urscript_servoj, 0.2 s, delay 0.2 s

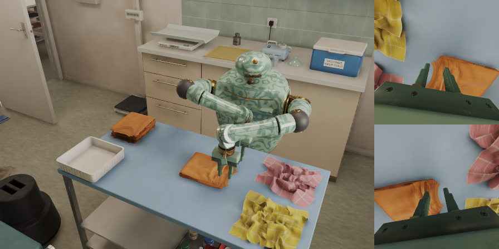R joints 132 2 -103 101 -102 90 -114, 456 58 78, 14 0 -99, -4 100 0, 34. L joints 127 13 -108 76 -98 99 30, 597 57 80, 0 -1 -100, 4 -100 1, 34. Torso joints 166. Base. Camera 1623 435 1001, -75 -41 -52, -47 88 -2
servoj([2.3097, 0.0358, -1.7918, 1.7558, -1.7727, 1.5672, -1.9902]) # right
rq_move(176) # right
servoj([2.2129, 0.2345, -1.8838, 1.3244, -1.7152, 1.7242, 0.5260]) # left
rq_move(175) # left
set_torso([0.166])
set_base([0.000, 0.000, 0.0000])

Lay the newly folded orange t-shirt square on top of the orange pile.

servoj([2.3223, 0.0530, -1.7882, 1.8185, -1.7974, 1.5557, -1.9340]) # right
rq_move(153) # right
servoj([2.1922, 0.1759, -1.9033, 1.1712, -1.6625, 1.8097, 0.3874]) # left
rq_move(152) # left
set_base([0.000, 0.000, 0.0001])
